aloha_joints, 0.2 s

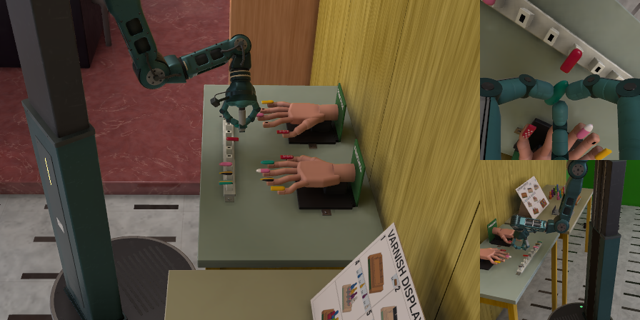R joints 14 8 94 -43 -110 -84, 379 -152 85, 1 -4 -100, 52 85 -3, 16, tips 0 -17 136, 14 8 136, -13 8 136. Torso joints 811. Base. Camera -514 -1333 1151, 47 62 -63, 81 -59 3
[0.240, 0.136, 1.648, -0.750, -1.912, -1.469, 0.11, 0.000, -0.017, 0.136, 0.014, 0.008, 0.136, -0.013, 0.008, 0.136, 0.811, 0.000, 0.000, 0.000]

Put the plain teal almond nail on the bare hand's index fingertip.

[0.207, 0.285, 1.461, -0.736, -1.906, -1.416, 0.01, 0.000, -0.013, 0.134, 0.011, 0.007, 0.134, -0.012, 0.007, 0.135, 0.811, 0.000, 0.000, 0.000]
